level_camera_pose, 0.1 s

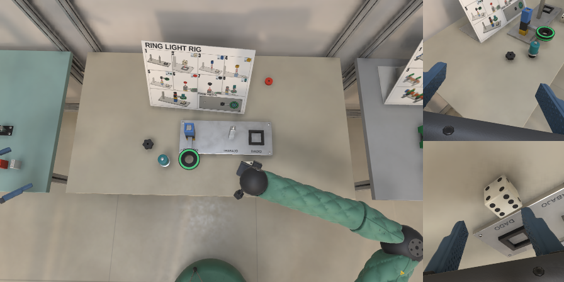R 168 1023 153, 15 93 32, -91 0 41, 66. L -562 765 114, 67 50 55, 50 24 -83, 110. Base. Camera 1106, 1 97 25, 100 -1 0
R542756288515593532409500541066 L360691279567550555550524417110 B500500500

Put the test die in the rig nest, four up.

R541756287511591541404500526066
